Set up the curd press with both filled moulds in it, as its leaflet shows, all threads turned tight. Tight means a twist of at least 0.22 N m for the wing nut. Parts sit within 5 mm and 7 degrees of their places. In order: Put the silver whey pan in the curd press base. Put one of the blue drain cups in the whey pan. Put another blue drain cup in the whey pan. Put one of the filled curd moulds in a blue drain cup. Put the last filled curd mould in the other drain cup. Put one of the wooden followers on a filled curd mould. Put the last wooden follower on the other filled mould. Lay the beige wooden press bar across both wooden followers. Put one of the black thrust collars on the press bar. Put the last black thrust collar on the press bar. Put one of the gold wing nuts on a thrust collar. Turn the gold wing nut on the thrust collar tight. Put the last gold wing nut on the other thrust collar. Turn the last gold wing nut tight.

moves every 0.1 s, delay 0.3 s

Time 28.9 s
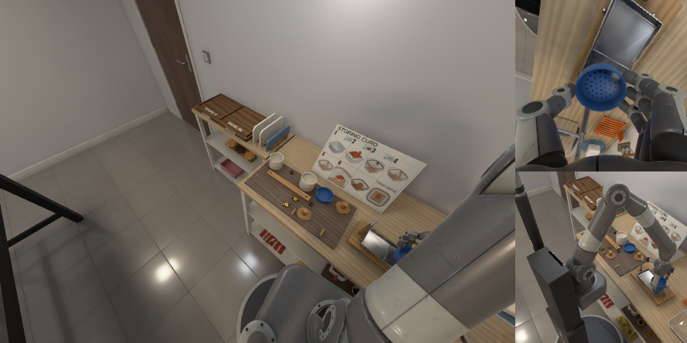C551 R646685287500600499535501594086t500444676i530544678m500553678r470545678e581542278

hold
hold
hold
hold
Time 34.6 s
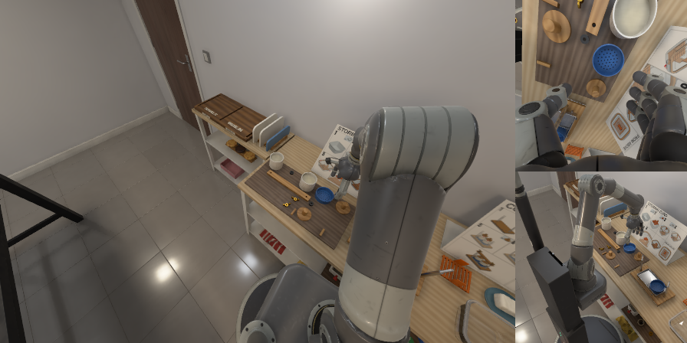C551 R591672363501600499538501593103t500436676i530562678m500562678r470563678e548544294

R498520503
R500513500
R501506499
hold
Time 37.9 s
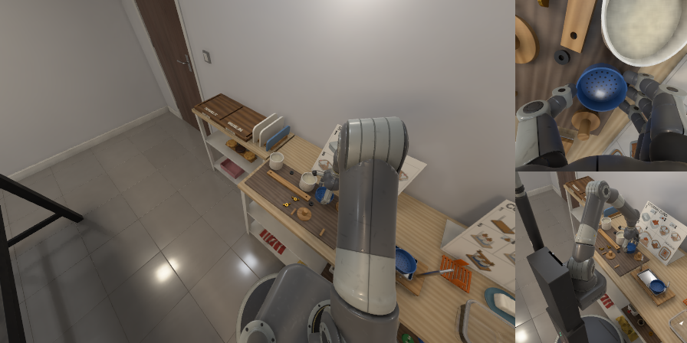C551 R587701369500600500538500592086t500445676i530545678m500554678r470546678e550560311

R501483499i500495500r500492500
R502472497t500516499
R503463495e494481482
R508457488
R512455480500499500500
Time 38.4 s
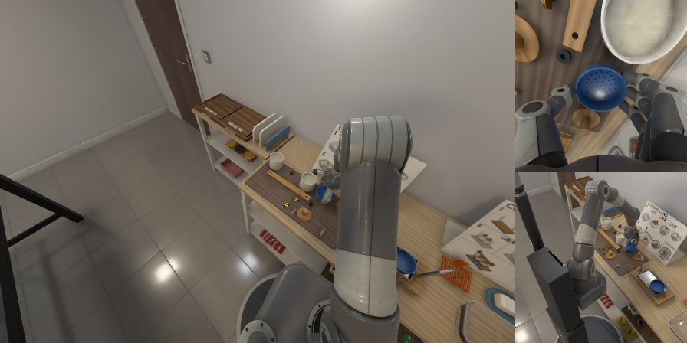C551 R588697369500600500538500592086t500444676i530545678m500554678r470546678e550558309

R518456473
R521459469499499500500
R523464466
R524467464
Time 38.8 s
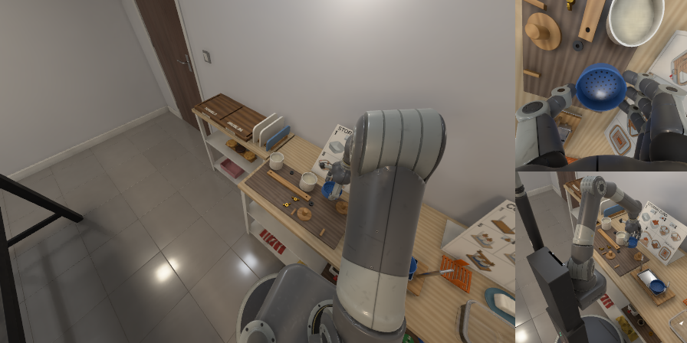C551 R591679363500600501538499593086t500444676i530545678m500554678r470546678e549548298

R526470461
R527473459499499500500
R528478458
R528482457499499500500
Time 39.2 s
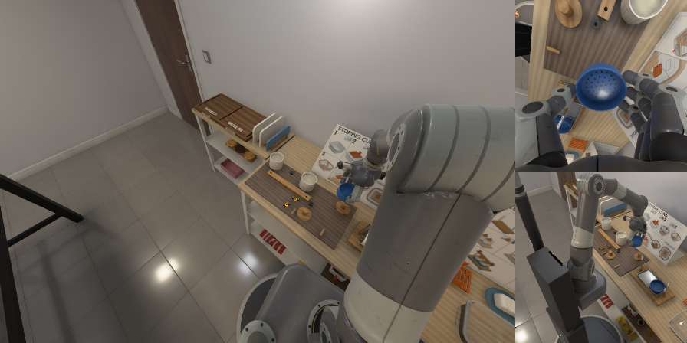C551 R600662349500600501537499593086t500444676i530545678m500554678r470546678e551537283

R530487456
R530492455
R529503456499499500500
R527515459
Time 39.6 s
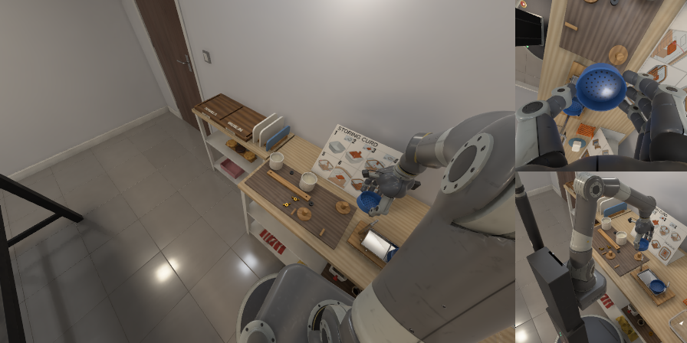C551 R612652330501600501535499593086t500444676i530545678m500554678r470546678e555531268

R521531468e510506516
R515543478499499500500
R507548489
R502547496
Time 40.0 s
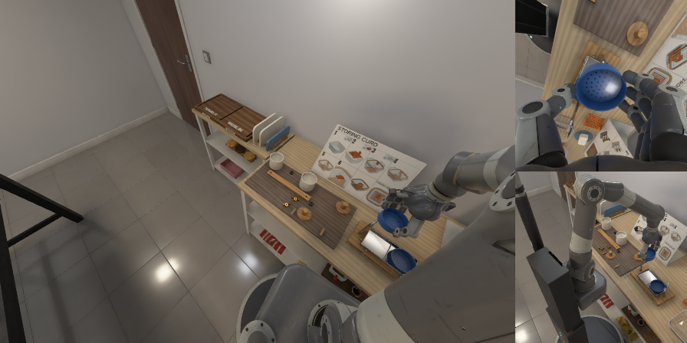C551 R624653311500600501534499594086t500444676i530545678m500554678r470546678e558530262

R500541499
R500533500
R499522501
R499514501
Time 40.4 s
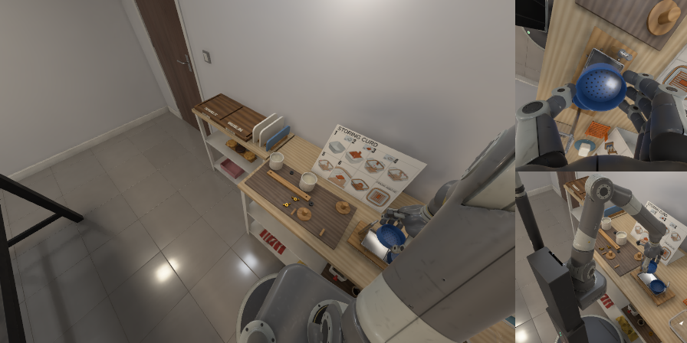C551 R628673305499600500533500594086t500444676i530545678m500554678r470546678e565535275

R500506500
R500502500
hold
hold
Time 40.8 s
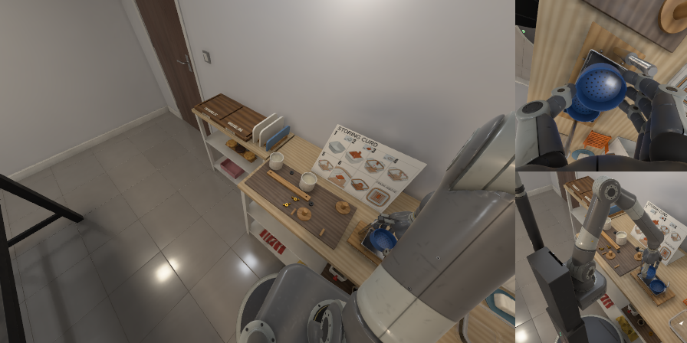C551 R628684305500600500534500594086t500444676i530545678m500554678r470546678e570540281

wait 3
R499507500500500499500
R499514500
R499517500
R500516499
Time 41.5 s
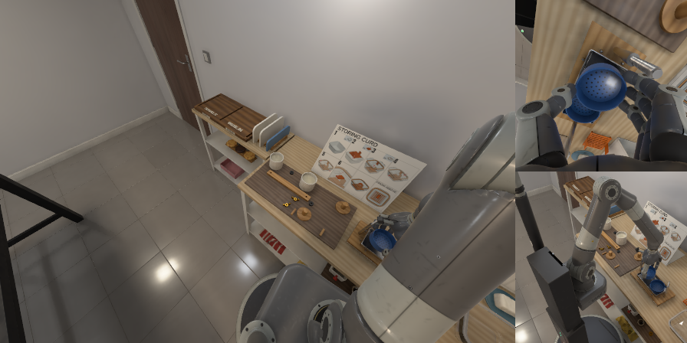C551 R629685305500600500533500594086t500444676i530545678m500554678r470546678e570540281

R500514499
R500511500
R500506500
hold
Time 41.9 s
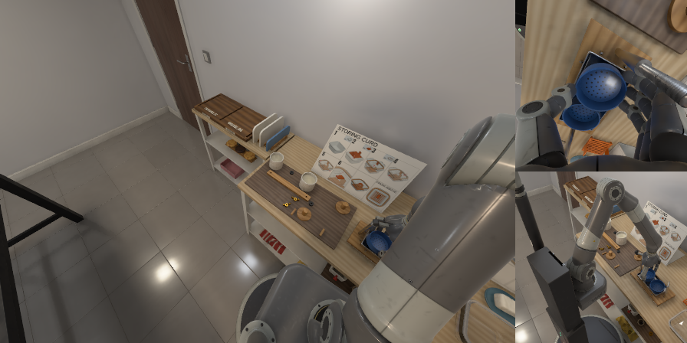C551 R628692305501600500533500594086t500444676i530545678m500554678r470546678e573543285

hold
Rt500512500i500496500m500489500r500494499
Rt500504500i500499500m500496500r500498500
Rt500499500i500501500m500501500r500501500
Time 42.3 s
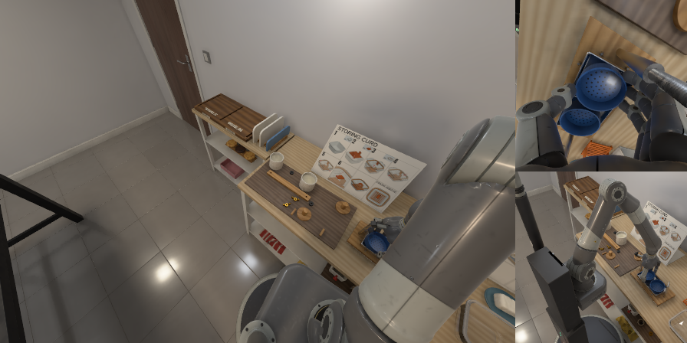C551 R628695305501600500534499594086t500444676i530544678m500554678r470546678e575544286

Rt500498500i500502500m500502500r500502500
Rt500497500i500504500m500503500r500504500
Rt500496500i500505500m500504500r500505500
Rt500491500i500518500m500511500r500514500
Rt500494500i500520500m500511500
Rt500498500i500518500
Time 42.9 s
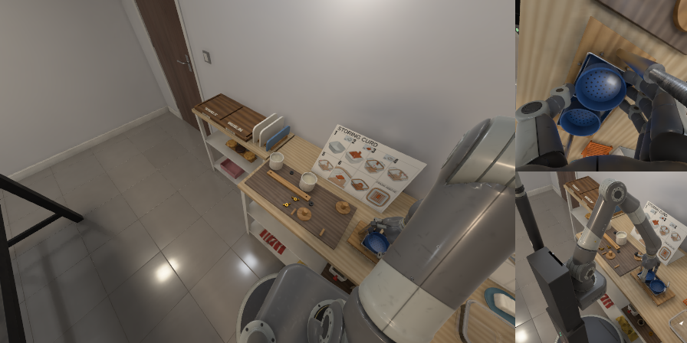C551 R628695305501600501533499594091t500441676i530546678m500556678r470548678e575544286

Ri500511499m500498500
Ri500499500
Ri500494500m500496500
Rm500498500
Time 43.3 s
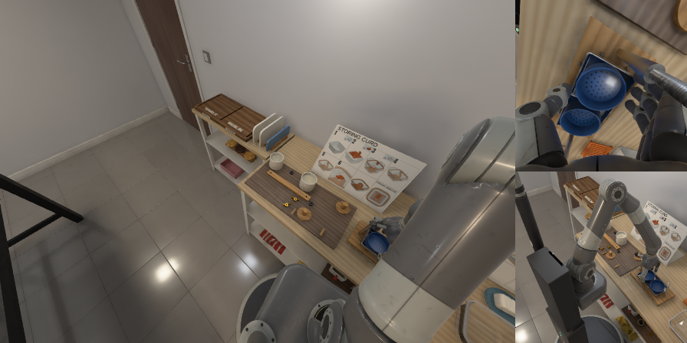C551 R628695305501600500533499594108t500435676i530565678m500566678r470560678e575544286

Ri500496500
hold
R500499500t500501500i500498500m500498500r500499500
R499493502t500503500i500497500r500498500
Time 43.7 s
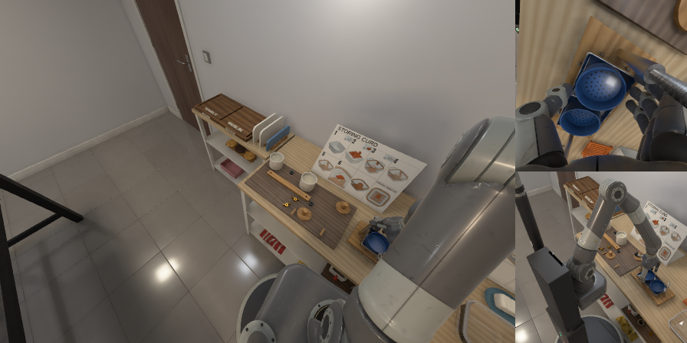C551 R628695305501600500533500594103t500436676i530563678m500562678r470561678e575544286

R496486505t500501500i500499501r500499500
R490480512t500504500i500497500m500498500r500498500
R484478520t500499500i500501500m500499500r500501500
R478478530t500499500m500501500r500501500
R473479536t500499500i500501500m500501500r500501500e472495502
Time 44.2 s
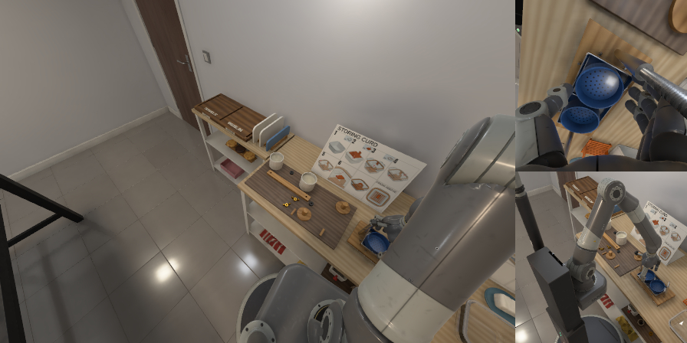C551 R627692306501600500534499594100t500438676i530560678m500561678r470560678e573543285

R471481539
R470484540
R470486540
R469487540
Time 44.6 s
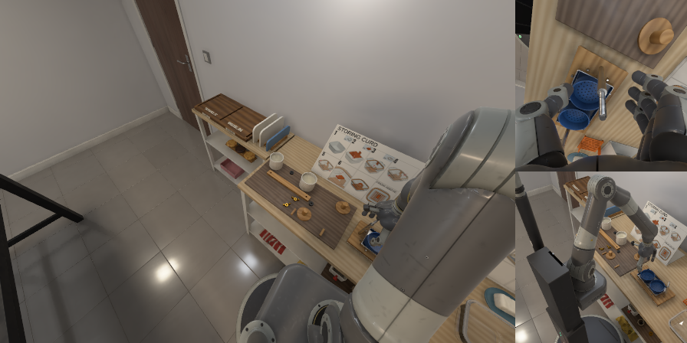C551 R618682318501600500533499594100t500437676i530561678m500561678r470560678e562539283

R469488541
R469490542
R469492541
R469493541e484509514
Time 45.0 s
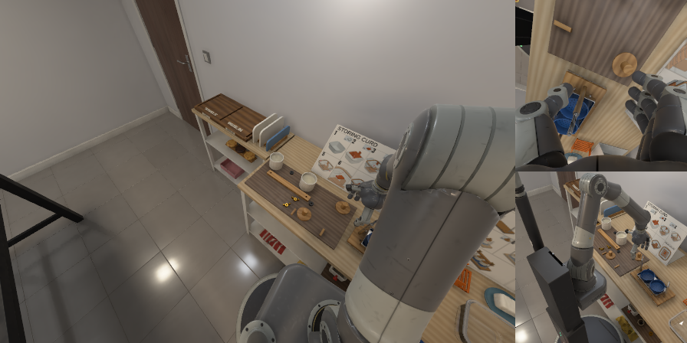C551 R605675336501600500534500594100t500437676i530560678m500561678r470560678e553539285

R469494542e484511516
R468496542e486513517
R468499542e487515518
R469502541501499501500e487517520
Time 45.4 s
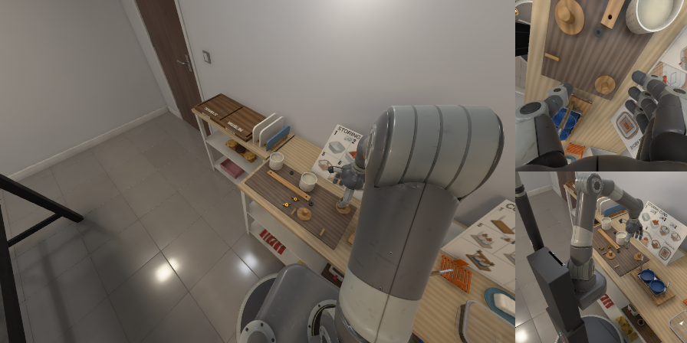C551 R591671355501600500534500594100t500437676i530560678m500561678r470560678e546542290

R471506539
R474510535
R480515527
R486517518
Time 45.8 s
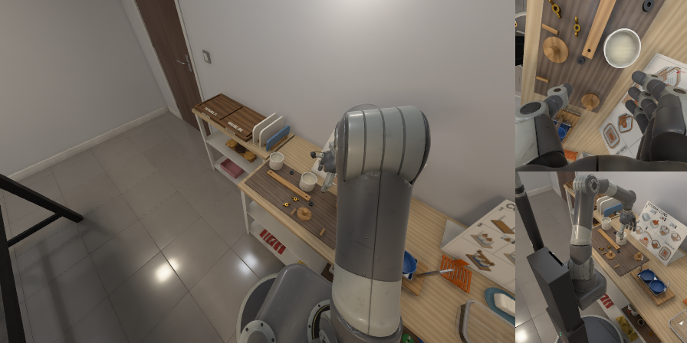C551 R577670373501600500533500594100t500437676i530560678m500561678r470560678e539548299

R493515510
R498512504
R500506500
hold
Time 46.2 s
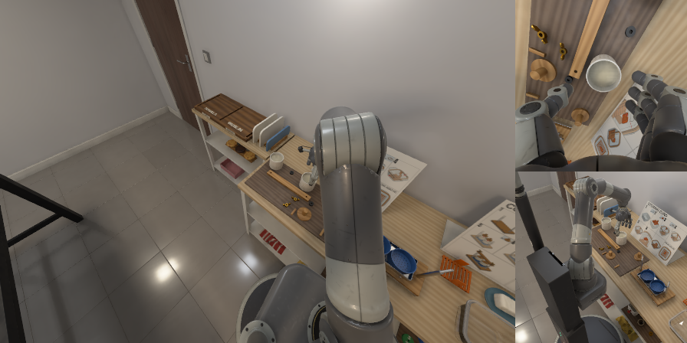C551 R568677386500600499533500594100t500437676i530560678m500561678r470560678e536557307

hold
R500500500
hold
hold
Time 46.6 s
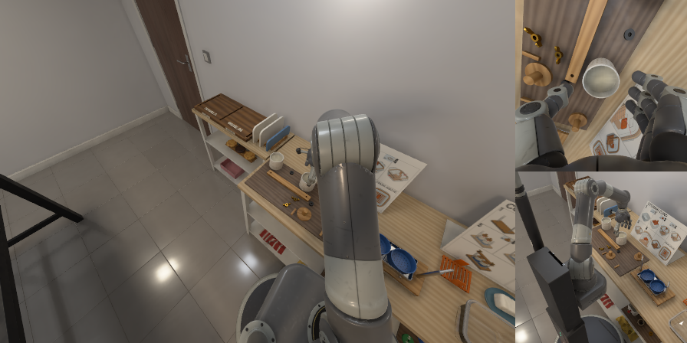C551 R567680387500600500533500594100t500437676i530560678m500561678r470560678e536558309

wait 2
R500506500
R500512500
R501519499
R501522499
R500521500
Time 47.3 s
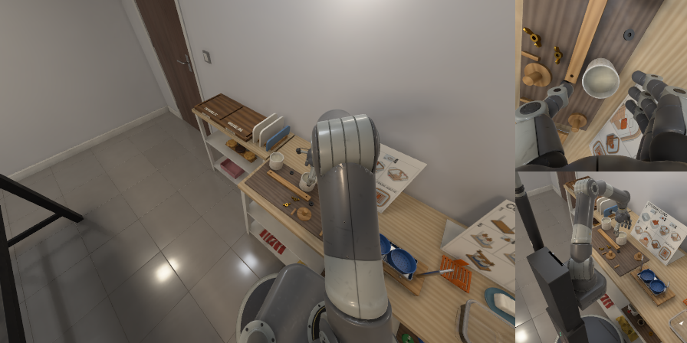C551 R567681387500600501533499594100t500437676i530560678m500561678r470560678e536559309

R500517500
R500512500
R500509500
hold
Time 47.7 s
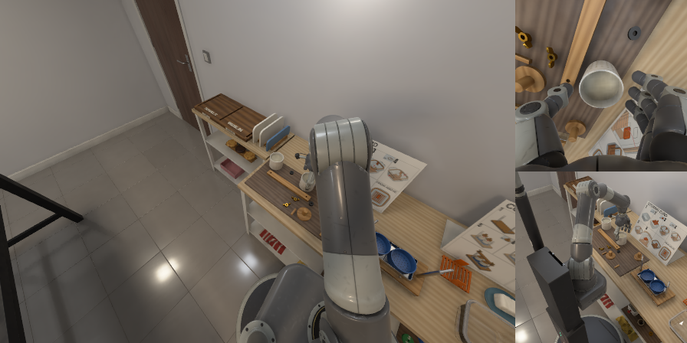C551 R567690387500600500533500594100t500437676i530560678m500561678r470560678e536563312

hold
hold
hold
Rt500505500i500496500m500496500r500496500
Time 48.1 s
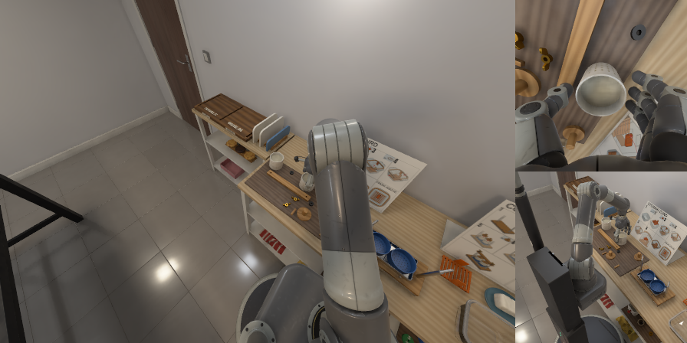C551 R567694387500600500533500594100t500437676i530560678m500561678r470560678e537565314

Rt500512500i500488500m500488500r500489500
Ri500488500r500488500
Rt500508500i500488500m500488500r500488500
Rt500505500i500490500m500490500r500489500
Rt500498500i500495500m500501500r500495500
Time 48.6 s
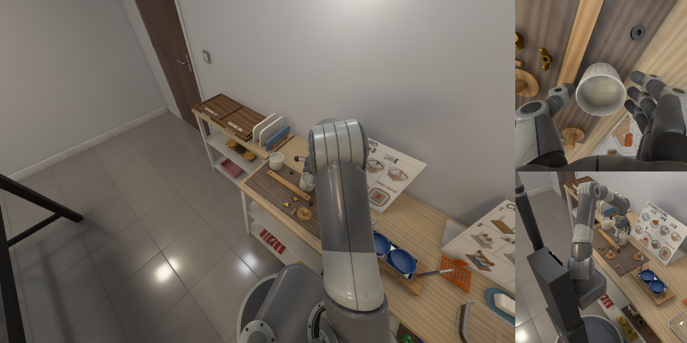C551 R567694387500600500533500594091t500442676i530556678m500556678r470556678e537565314

R500500499t500500499i500501500m500500499r500500499
Rt500510499i500497500m500495499r500497499
Rt500521497i500491499m500488499r500491499
R500500500t500527495i500487498m500484498r500487498
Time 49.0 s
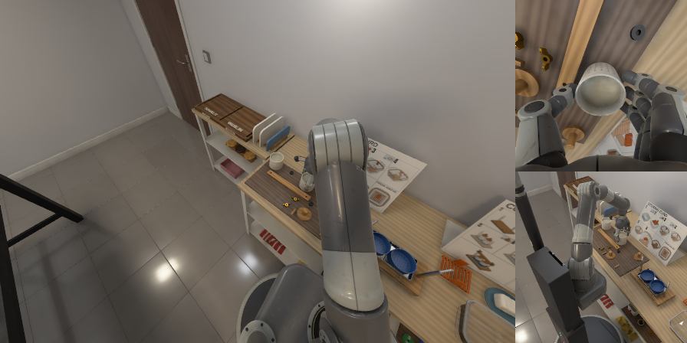C551 R567694387500600500533500594079t500447676i530543678m500549678r470543678e537565314

Rm500482498
Rt500527495i500488498m500478498r500486498
Rm500478497
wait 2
R503492500
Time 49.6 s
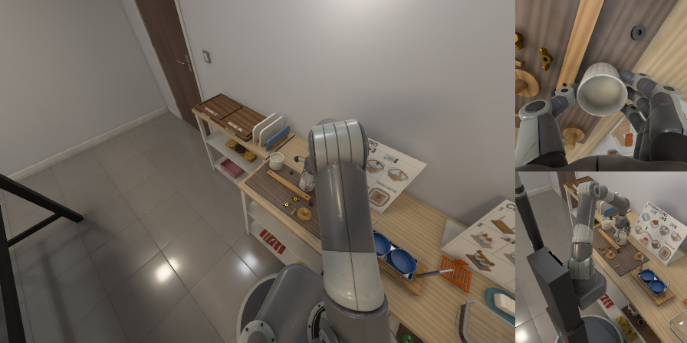C551 R567694387500600501533499594075t500451675i530539678m500549678r470540678e537565314

R508485500
R519479500
R531477500
R542477500e518497499
R549479498
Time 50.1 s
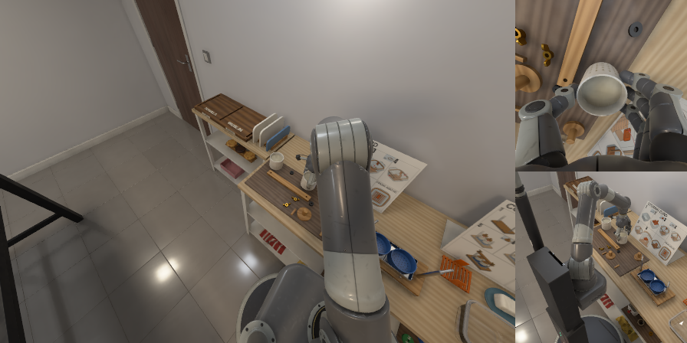C551 R570690387500600500533499594075t500451675i530538678m500549678r470540678e538563313

R551482494500501500500
R552482491
R551483485
R549484481
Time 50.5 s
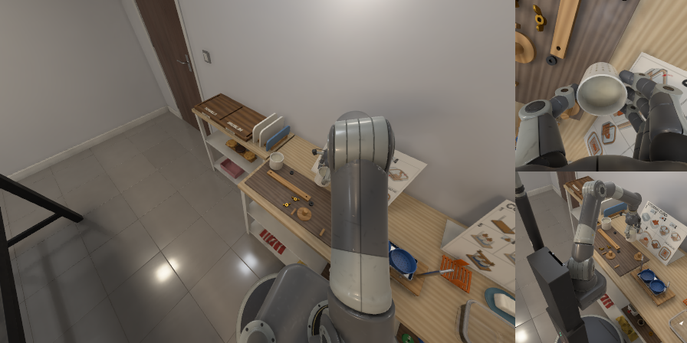C551 R589680386500600500533499594075t500451675i530538678m500549678r470540678e545561312

R546486475
R543487469
R539488464e515488486
R536489459e512487485
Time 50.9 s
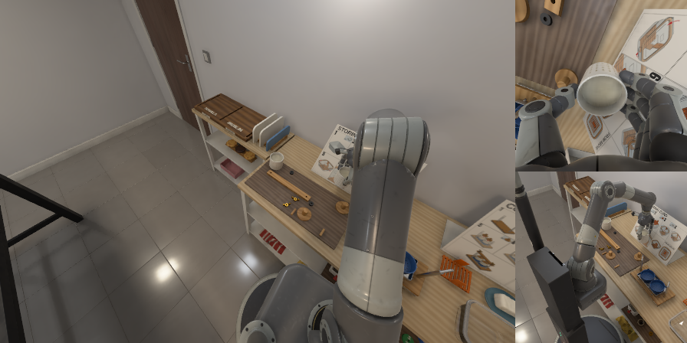C551 R611674379500600501533499594075t500451675i530538678m500549678r470540678e557559309

R531491456
R527492453
R523493450
R520494449
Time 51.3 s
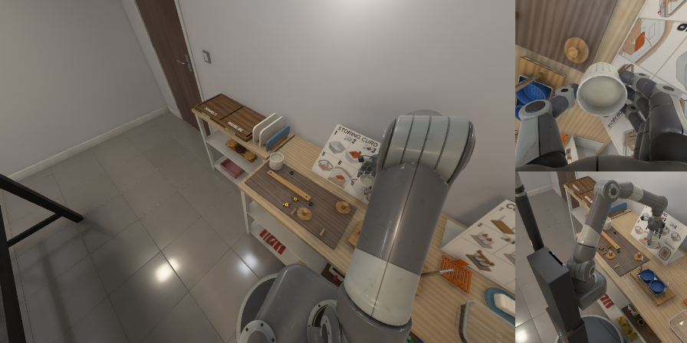C551 R628669362500600501534499594075t500451675i530538678m500549678r470540678e564554303

R517496448499501500500
R515497447
R512498446
R510499446t500526495i500490498
